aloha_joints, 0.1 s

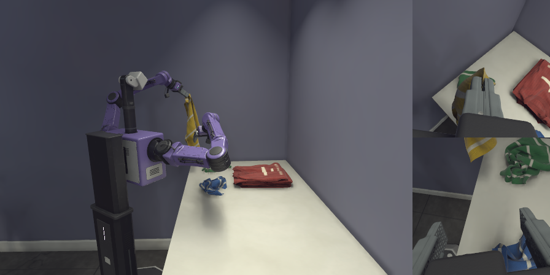R joints 131 92 76 136 -44 -71 11, 411 -198 1108, 43 63 -65, 82 -57 0, 90. L joints 150 27 70 80 -51 -74 58, 582 66 1357, 78 -25 -57, -31 -95 0, 2. Torso joints 701. Base. Camera -830 -1181 1456, 77 60 -21, 60 -80 -3
[2.612, 0.466, 1.224, 1.395, -0.884, -1.298, 1.007, 0.02, 2.292, 1.612, 1.320, 2.370, -0.768, -1.240, 0.184, 0.96, 0.701, 0.000, 0.000, 0.000]

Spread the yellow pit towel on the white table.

[2.608, 0.462, 1.223, 1.388, -0.885, -1.297, 1.004, 0.00, 2.289, 1.608, 1.317, 2.364, -0.769, -1.237, 0.180, 0.96, 0.701, -0.052, 0.000, 0.000]
